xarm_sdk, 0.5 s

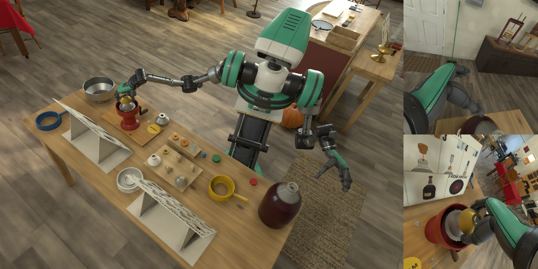R 265 -749 208, -15 -6 -99, 25 -97 2, 60, tips 15 7 125, 24 84 125, 6 80 125, -10 41 62, -21 40 56. L 498 353 341, 79 -14 -59, -17 -99 0, 96, tips 15 12 123, 21 -106 124, 4 -106 125, -13 -107 122, -28 -104 102. Base. Camera 1197 -58 1182, -65 -15 -74, -32 94 9
right.set_servo_cartesian([265.0, -748.9, 208.4, 178.6, 9.2, 14.4])
right.set_gripper_position(527)
right.move_thumb(14.9, 7.1, 124.6)
right.move_index(23.6, 83.5, 125.3)
right.move_middle(6.1, 79.8, 124.7)
right.move_ring(-9.7, 41.2, 62.0)
right.move_little(-21.4, 39.6, 56.0)
left.set_servo_cartesian([498.3, 353.1, 340.5, 179.7, -53.6, -9.5])
left.set_gripper_position(850)
left.move_thumb(15.1, 12.0, 123.1)
left.move_index(21.1, -105.7, 124.2)
left.move_middle(4.0, -106.2, 125.3)
left.move_ring(-12.5, -106.9, 121.5)
left.move_little(-28.1, -104.4, 102.2)
base.move(0.0, 0.0, 0.0)

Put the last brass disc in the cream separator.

right.set_servo_cartesian([265.9, -747.5, 205.9, 180.2, 7.1, 14.6])
right.set_gripper_position(495)
right.move_thumb(15.3, 9.8, 124.6)
right.move_index(24.0, 81.2, 125.4)
right.move_ring(-9.8, 40.9, 62.3)
right.move_little(-21.2, 39.6, 55.9)
left.set_servo_cartesian([498.4, 353.1, 340.5, 179.6, -53.6, -9.4])
base.move(0.0, 0.1, 0.0)
